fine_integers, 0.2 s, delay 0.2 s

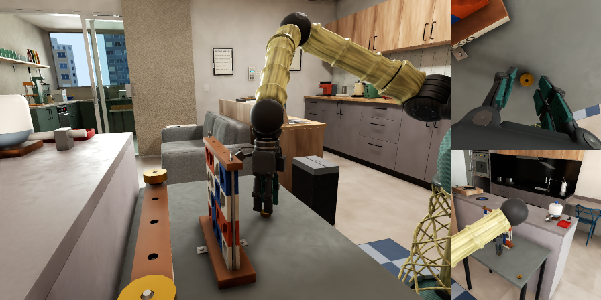R 703 -357 45, 0 0 -100, -87 -49 0, 45. Base. Camera 1145 106 350, -55 -80 -24, -82 57 -3
70289,-35651,4506,-27095,15851,-31,4464,0,0,0

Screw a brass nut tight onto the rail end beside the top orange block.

70254,-35687,2252,-27092,15875,-33,1865,0,0,-1
